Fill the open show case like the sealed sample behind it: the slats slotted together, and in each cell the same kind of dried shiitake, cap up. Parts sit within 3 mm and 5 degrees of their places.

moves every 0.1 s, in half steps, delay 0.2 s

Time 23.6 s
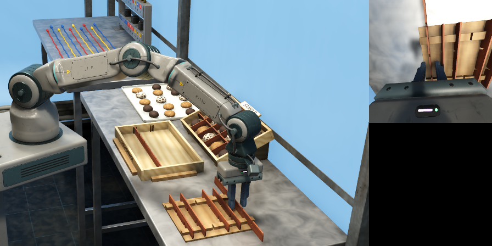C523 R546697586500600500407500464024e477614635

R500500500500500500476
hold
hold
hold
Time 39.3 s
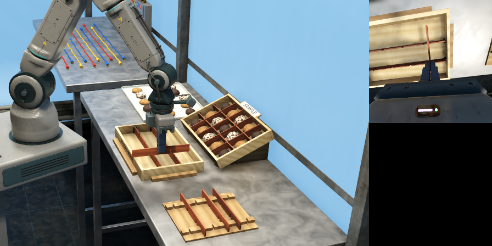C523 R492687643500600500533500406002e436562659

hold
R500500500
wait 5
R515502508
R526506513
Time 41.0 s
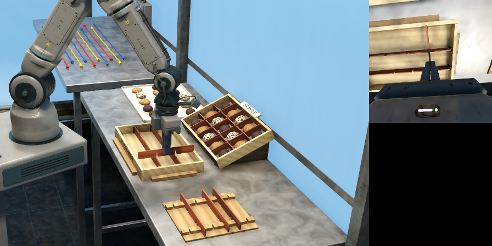C523 R496690646500600500537500407002e440564660

hold
hold
R500502500
R500506500
R500510500
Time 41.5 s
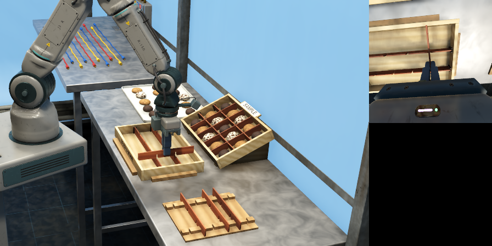C523 R496691646500600500537500407002e440565660

R500510500
R500510500
R500510500
R500510500
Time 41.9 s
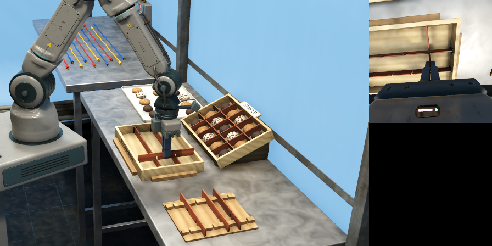C523 R496693646500600500537500407002e442565659

R500510500
R500512500
R500512500
R500510500
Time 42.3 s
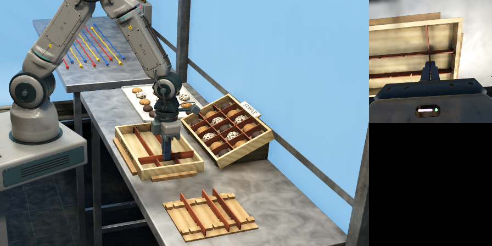C523 R496695646500600500537500407002e443566659

R500510500
R500510500
R500510500
R500500500
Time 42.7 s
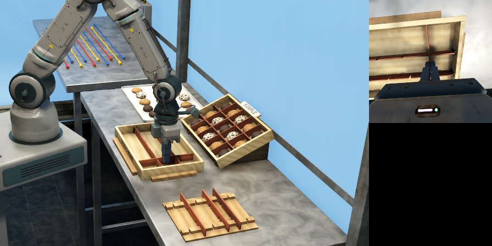C523 R496697646500600500537500407002e445567659

hold
hold
hold
hold
hold
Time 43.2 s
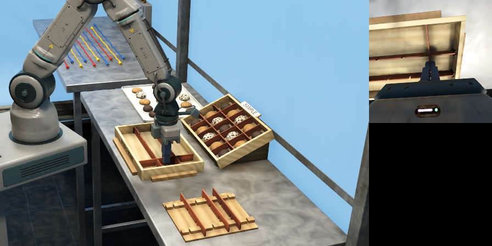C523 R496697646500600500537500407002e445568659

R500500500500500500514
hold
hold
hold
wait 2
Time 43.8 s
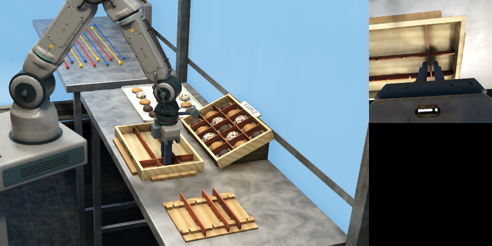C523 R496697646500600500537500407016e445568659

hold
R500484500
R500468500
R500454500
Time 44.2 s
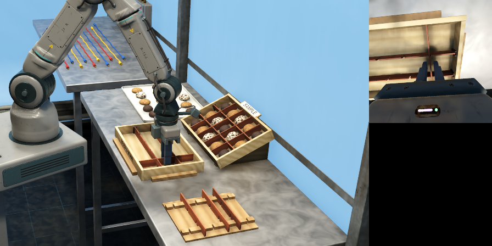C523 R496697646500600500537500407016e445568659

R501448496
R508448473500502500500
R511458451500506500500
R512478454500518500500
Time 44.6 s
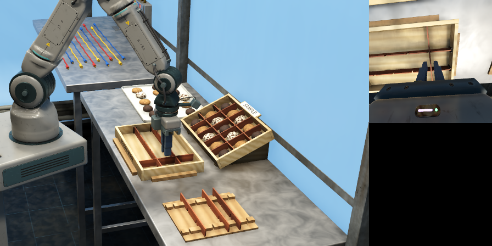C523 R496689646500600500537500407016e439564660

R508494470500530500508
R510502468500536500500
R512504457500538500500
R514504448500538500500
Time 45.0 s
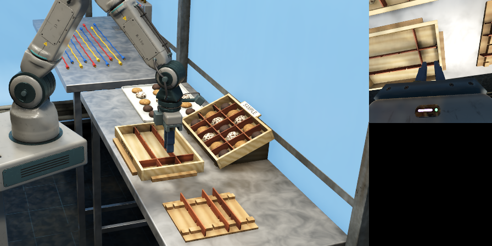C523 R498683638500600500525500403024e438563658

R513504450500536500500
R513504450500536500500
R513504450500538500500
R514504448500538500500
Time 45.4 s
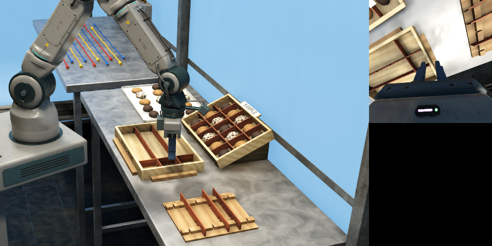C523 R501684628500600500498500400024e442566655

R514504451500536500500
R514504451500536500500
R514504451500536500500
R513504450500536500500
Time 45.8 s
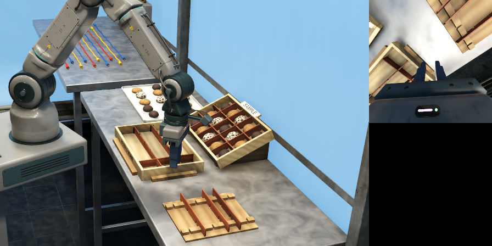C523 R504685617500600500471500404024e447569652

R513504450500536500500
R513504450499538499500
R514504451499538499500
R514504451500536500500
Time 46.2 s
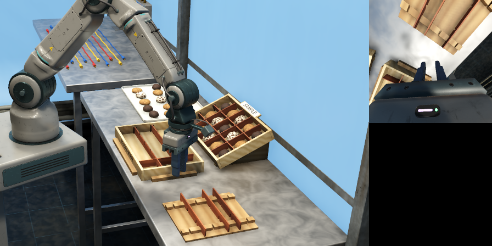C523 R507686607499600500447500415024e451573649

R514504451501536499500
R514504448500536500500
R513502450500536500500
R513504450500536500500
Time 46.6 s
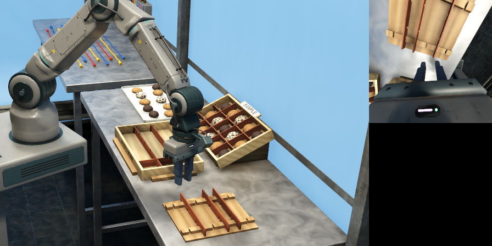C523 R510687596500600500426500433024e456578645

R513504453499536499500
R511504461499528499500
R508502473500520500500
R503500484500512500500
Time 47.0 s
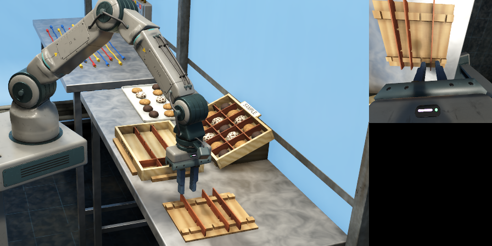C523 R513687586500600500411500455024e461584641

hold
hold
hold
hold
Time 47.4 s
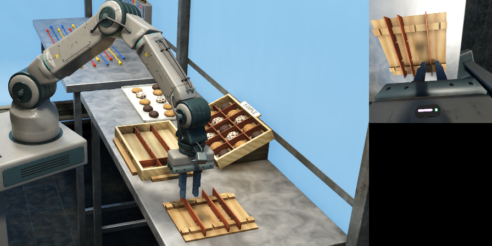C523 R514688582500600500407500464024e462587640

hold
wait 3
R509510478
R516520461
R515538462
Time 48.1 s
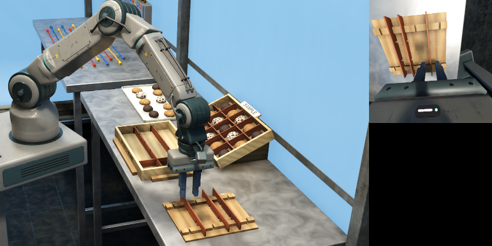C523 R514688582500600500407500464024e462587640

R509546478
R502538491
R501522496
R500510500
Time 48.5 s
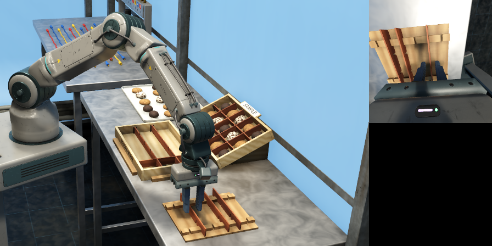C523 R516696575500600500407500464024e466594634

hold
hold
R500498500500500500476
hold
